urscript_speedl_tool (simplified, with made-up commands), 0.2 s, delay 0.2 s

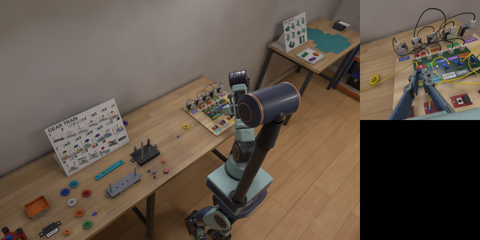R 373 1309 1414, -49 70 52, 74 1 68, 11. Base. Camera 1384, 7 71 70, 100 -9 0

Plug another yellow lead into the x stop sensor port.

speedl(in_tool([-0.001, 0.004, 0.003, 0.00, 0.00, 0.00]), a=5)
rq_move(254)
set_base([0.000, 0.000, 0.00])
